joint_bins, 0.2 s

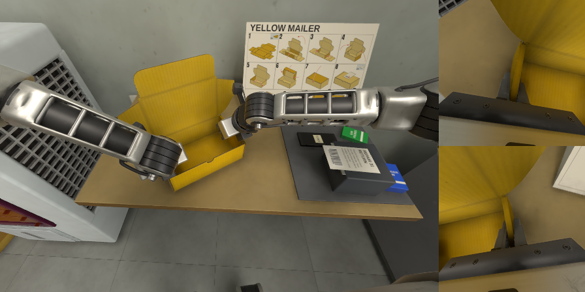R joints 77 36 -98 104 -134 56 -122, 515 -76 38, 53 24 -82, 41 -91 0, 10. L joints 98 20 -128 118 -130 78 -45, 422 123 22, 52 23 -82, 41 -91 0, 9. Torso joints 459. Base. Head -6 50. Camera 113 -8 448, 64 -7 -76, -11 -99 0

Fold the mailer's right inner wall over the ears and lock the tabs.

126 128 127 127 124 126 129 17 128 128 128 128 128 128 128 0 128 128 128 128 128 128
